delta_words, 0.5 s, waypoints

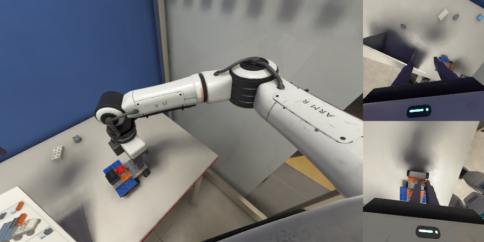R -153 470 234, 0 100 0, 71 0 -70, 15. L -394 254 116, 0 100 0, 26 0 97, 70. Base. Head -15 47. Camera 562, 0 73 68, 100 0 0

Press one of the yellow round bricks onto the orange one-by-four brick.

R right 1 down 9 tipaway 0 close 15 L right 1 away 1 tipaway 0 B500500500 E501500
